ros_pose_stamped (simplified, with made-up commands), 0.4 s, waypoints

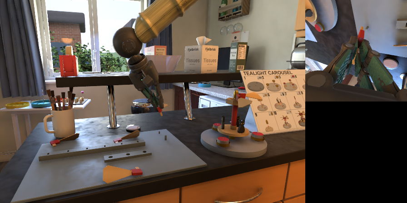R 761 -271 167, -1 -54 -84, 76 54 -36, 7. Base. Camera 293 206 311, 70 -68 -21, -69 -72 0
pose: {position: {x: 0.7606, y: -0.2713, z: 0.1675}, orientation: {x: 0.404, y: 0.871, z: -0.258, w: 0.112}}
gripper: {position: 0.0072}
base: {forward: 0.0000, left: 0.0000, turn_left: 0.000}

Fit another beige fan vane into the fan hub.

pose: {position: {x: 0.6924, y: -0.3911, z: 0.2113}, orientation: {x: 0.418, y: 0.870, z: -0.224, w: 0.137}}
gripper: {position: 0.0003}
